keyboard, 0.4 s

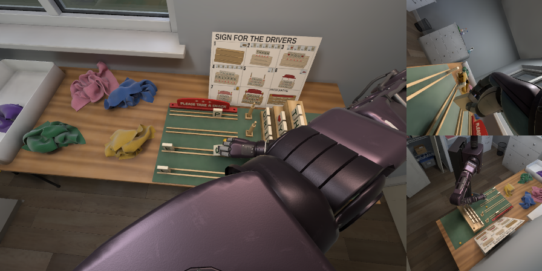R 73 548 207, -52 77 38, -85 -50 -15, 8, tips 13 30 104, 18 51 104, 3 51 103, -8 34 55, -18 33 50. Base. Head -32 64. Camera 656, 0 90 44, 100 0 0

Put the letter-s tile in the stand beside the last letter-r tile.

> d79 r4 s68 k14 e5 l14 x8
